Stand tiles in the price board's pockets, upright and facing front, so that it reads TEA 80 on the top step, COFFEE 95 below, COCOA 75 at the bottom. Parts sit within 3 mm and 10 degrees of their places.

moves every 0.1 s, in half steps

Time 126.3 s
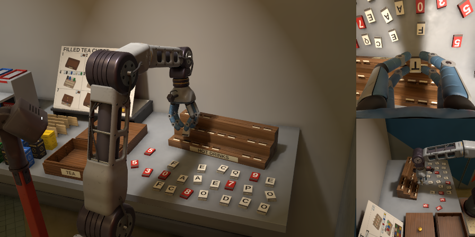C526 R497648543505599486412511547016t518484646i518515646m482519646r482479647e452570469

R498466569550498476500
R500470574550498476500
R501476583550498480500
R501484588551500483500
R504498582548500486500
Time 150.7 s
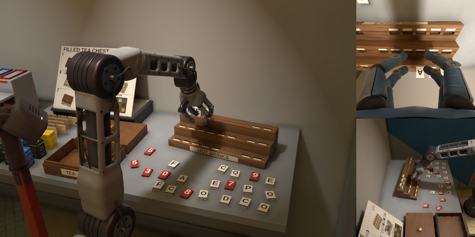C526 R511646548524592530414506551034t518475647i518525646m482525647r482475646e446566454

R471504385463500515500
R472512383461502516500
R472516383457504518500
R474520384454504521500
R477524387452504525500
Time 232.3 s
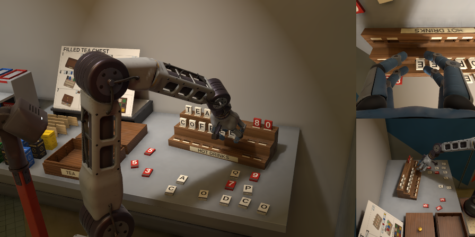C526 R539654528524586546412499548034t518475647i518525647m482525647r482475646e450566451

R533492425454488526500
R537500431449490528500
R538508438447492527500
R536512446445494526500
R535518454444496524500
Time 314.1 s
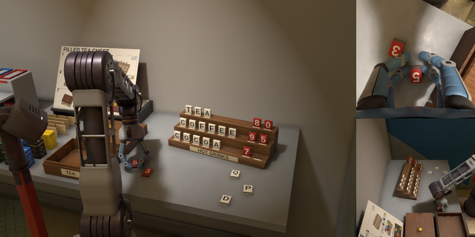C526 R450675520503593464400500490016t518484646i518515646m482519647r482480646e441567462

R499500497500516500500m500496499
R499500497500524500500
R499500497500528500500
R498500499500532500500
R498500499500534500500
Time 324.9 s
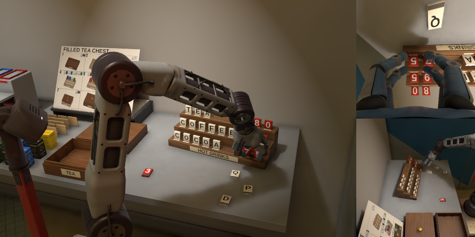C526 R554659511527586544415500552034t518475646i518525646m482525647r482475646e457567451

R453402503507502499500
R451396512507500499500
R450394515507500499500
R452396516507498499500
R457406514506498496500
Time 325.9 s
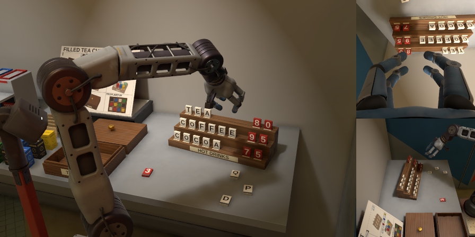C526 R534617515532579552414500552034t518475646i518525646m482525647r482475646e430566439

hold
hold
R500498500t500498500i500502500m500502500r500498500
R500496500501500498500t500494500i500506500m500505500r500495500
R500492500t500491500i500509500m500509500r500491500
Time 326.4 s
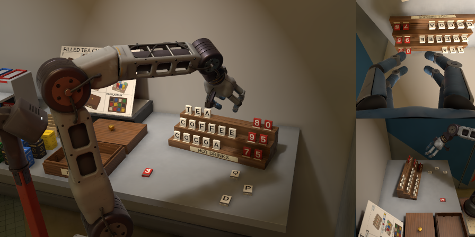C526 R534616515532579553414500551041t518472646i518528647m482528647r482472646e430566439

R500488500502500496500t500489500i500511500m500511500r500489500
R500484500t500489500i500511500m500512500r500488500
R500484500502500496500t500489500i500512500m500512500r500488500
R500484500502500496500t500489500i500512500m500512500r500488500
R500484500503500497500t500489500i500512500m500512500r500488500
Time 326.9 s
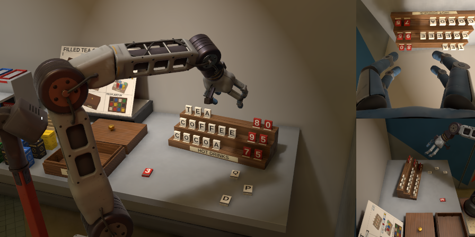C526 R534612515534577554414502551074t518455647i518545647m482545647r482455647e429566438

R500486500t500489500i500511500m500511500r500489500
R500490500501500498500t500493500
R502494501
R502496501501500498500
R500498500
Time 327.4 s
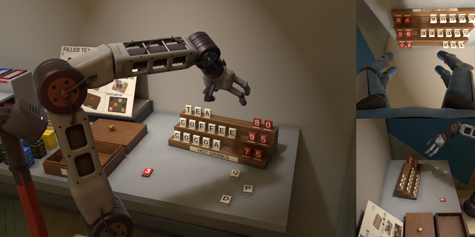C526 R534610515536576555414503551092t518446647i518554647m482554647r482446647e428566438

hold
hold
hold
hold
hold
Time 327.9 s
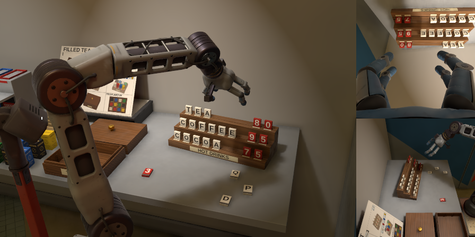C526 R534610515536576555414503551092t518446647i518554647m482554647r482446647e428566438

hold
hold
hold
hold
hold
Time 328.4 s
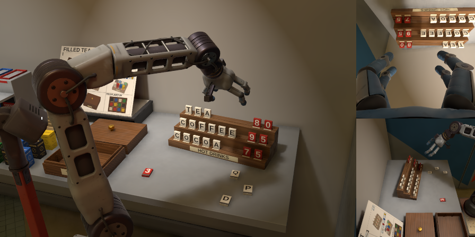C526 R534610515536576555414503551092t518446647i518554647m482554647r482446647e428566438

done
